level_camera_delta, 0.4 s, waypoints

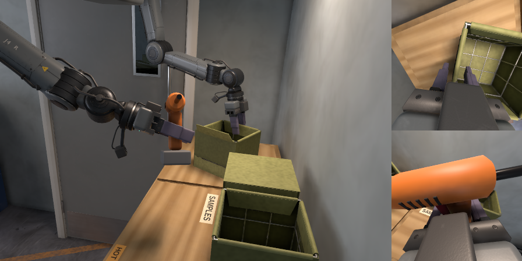R -11 237 628, 95 32 1, 14 -38 -91, 55. L 195 365 1072, 20 97 -10, -63 5 -77, 40. Base. Camera 506, 2 33 94, 100 -5 0

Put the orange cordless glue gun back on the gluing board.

R486561465518516500498 L486437482499501501500 B500500500
